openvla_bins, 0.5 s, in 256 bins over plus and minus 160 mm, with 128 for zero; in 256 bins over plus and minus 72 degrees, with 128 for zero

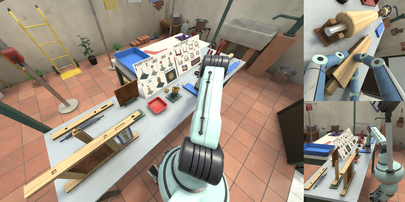R 518 -163 982, 59 -24 77, 80 5 -59, 21, tips 0 -23 146, 6 3 146, -22 14 146. Base. Head -41 52. Camera 1520, 0 -62 -79

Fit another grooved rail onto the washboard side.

124 111 98 142 137 123 8 128 126 130 131 129 132 126 130 130 128 128 128 128 128
